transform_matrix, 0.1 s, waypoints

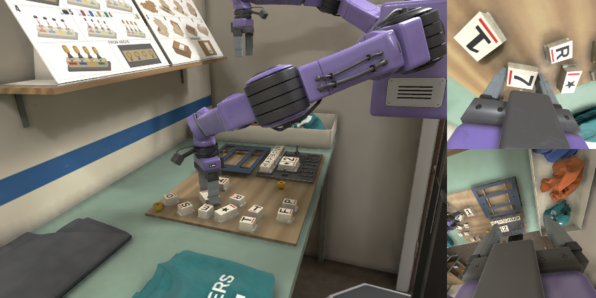R 596 -215 399, 0 0 -100, 0 -100 0, 94. L 524 260 34, 0 0 -100, -75 66 0, 64. Base. Camera 118 952 452, 43 -84 -33, -90 -44 -5
right matrix: 1.000 0.000 0.000 0.596 0.000 -1.000 0.000 -0.215 0.000 0.000 -1.000 0.399; gripper: 0.094
left matrix: -0.663 -0.748 0.000 0.524 -0.748 0.663 0.004 0.260 -0.002 0.003 -1.000 0.034; gripper: 0.064
base: 0.000 0.000 0.000

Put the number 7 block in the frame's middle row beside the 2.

right matrix: 1.000 0.000 0.000 0.596 0.000 -1.000 0.000 -0.214 0.000 0.000 -1.000 0.400
left matrix: -0.663 -0.748 0.000 0.525 -0.748 0.663 0.003 0.260 -0.003 0.002 -1.000 0.035; gripper: 0.043
